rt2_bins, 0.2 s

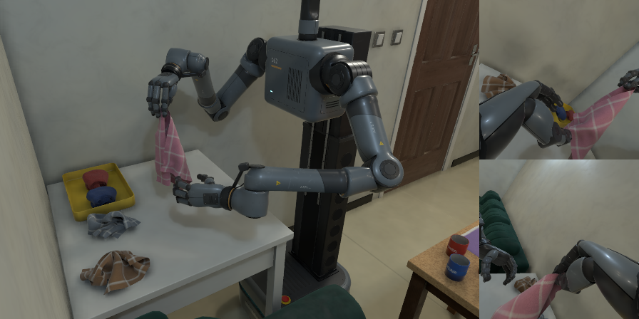R 555 -34 1132, 34 35 -87, 61 63 49, 0, tips 12 44 122, 24 48 124, 6 53 128, -13 48 121. L 539 106 965, -5 -99 -12, -100 5 -2, 47, tips 17 -15 123, 26 -79 125, 6 -79 125, -15 -78 121. Base. Camera 858 927 1477, -45 -77 -46, -86 51 0

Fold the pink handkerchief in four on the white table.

0 128 128 128 128 128 128 255 128 128 128 128 128 128 128 128 128 128 128 128 127 129 128 128 128 128 129 128 128 128 128 128 128 128 128 128 128 128 128 128 128 128
